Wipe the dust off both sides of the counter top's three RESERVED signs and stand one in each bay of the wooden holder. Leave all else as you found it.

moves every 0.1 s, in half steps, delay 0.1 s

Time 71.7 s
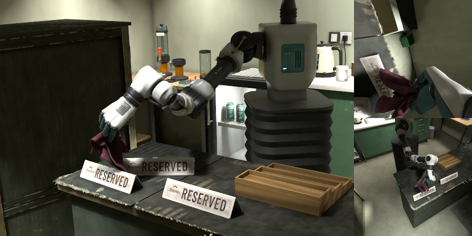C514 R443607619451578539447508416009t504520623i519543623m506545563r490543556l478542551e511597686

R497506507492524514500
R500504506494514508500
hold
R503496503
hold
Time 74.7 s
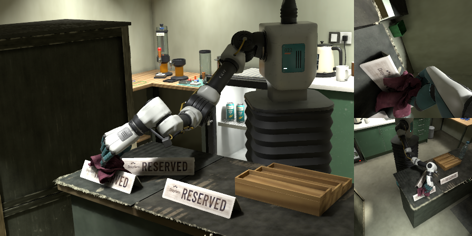C514 R442628620451576542434499424014t510527623i515570625m507543567r490541560l478540554e516604688

R500538500t504501501i500501501m500500502r500500502l501500502
R499538502m500500503r500500503l501499502
R499534502m500500503l501499502
R499532502t508507500i501496500r500500502l500499502
Rt509512498i502491498m500500501r500500501
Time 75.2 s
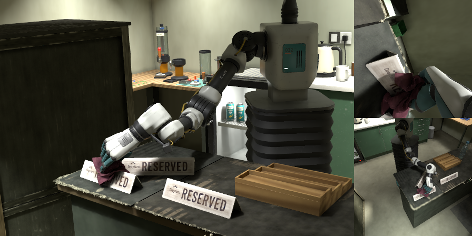C514 R442631620451576541435499424022t506522624i514574626m507543570r490541563l479539557e516605688

Rt510517497i503487497m500501498r500500497l500501498
R502522501t510517497m500500497r500500497
Rm500500497
Rm500500497r500500497l501501498
Ri502488498m500500497l500501498
Rm500500497
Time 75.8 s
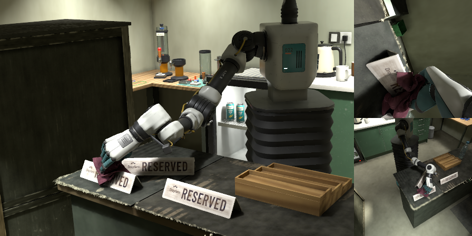C514 R442631620451576542434499425021t506523624i514573625m507544566r490541559l479541554e516605688

Rm500501497r500501498l500500498
Rl500501498
R519518486
R549512460r499501499
R578510432
R597512417
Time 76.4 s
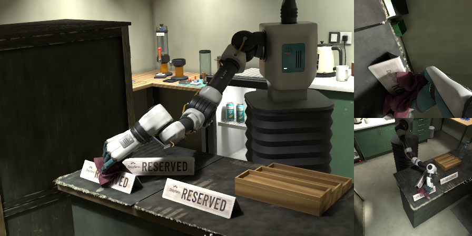C514 R446631616451576542434499425021t506523624i514573625m507545563r490542557l478542551e522604683

R594512420r500501499
R577512434
R552512457
R526512478
R502512501
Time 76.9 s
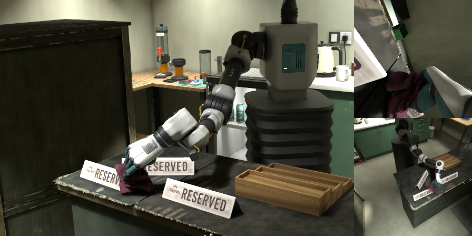C514 R463631601451576542434499425021t506523624i514573625m507545563r490543556l478542551e533600672

R476512522
R451512547
R424514568
R411514580
R404514586
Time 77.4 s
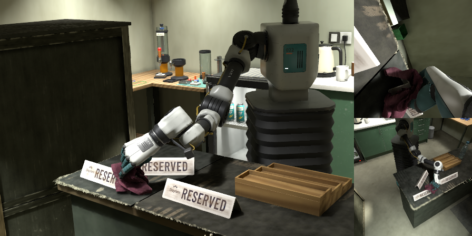C514 R452631611451577541435499424021t510523624i515572625m507545563r490543556l478542551e523604681

R401514587
R401514587
R407514583
R414514577
R427514567
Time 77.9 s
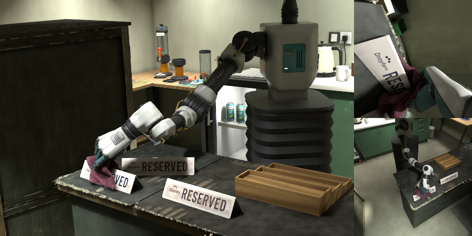C514 R431631629451577541435499424021t510523624i515572625m507545563r490543556l478542551e507604698

R444512553
R464514535
R482514518
R503514499
R526514478
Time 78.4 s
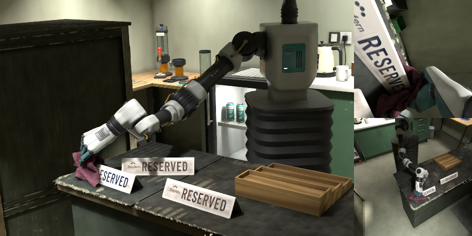C514 R422631637451576542435499424021t510523624i515572625m507545563r490543556l478542551e502602703

R551514456
R577512434
R594512420
R600512414
R601512412
